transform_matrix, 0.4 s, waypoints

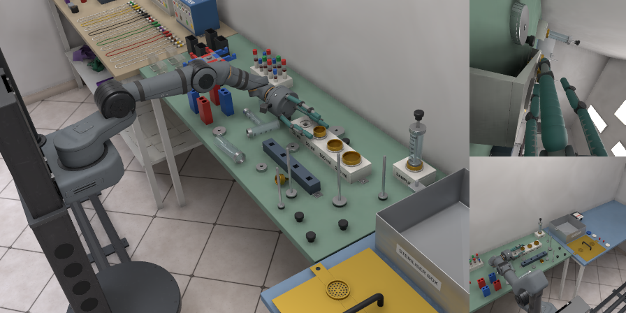R 739 -247 76, 13 -99 -8, 84 7 53, 63. Base. Camera -47 -1431 1069, 31 74 -60, 87 -47 -13
matrix: 0.521 0.844 0.131 0.739 0.139 0.067 -0.988 -0.247 -0.842 0.533 -0.082 0.076; gripper: 0.063
base: 0.000 0.000 0.000

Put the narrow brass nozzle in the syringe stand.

matrix: 0.521 0.844 0.130 0.738 0.137 0.068 -0.988 -0.226 -0.843 0.532 -0.080 0.084
